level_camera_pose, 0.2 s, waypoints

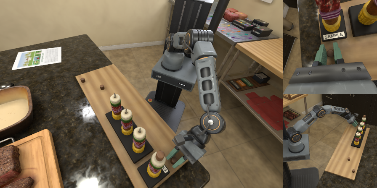R 141 510 154, -59 70 -40, -56 0 83, 22. Base. Camera 552, 4 74 68, 100 -5 0
R535628289441570460444500583022 B500500500

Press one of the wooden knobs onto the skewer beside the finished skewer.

R535628289441570460444500583000
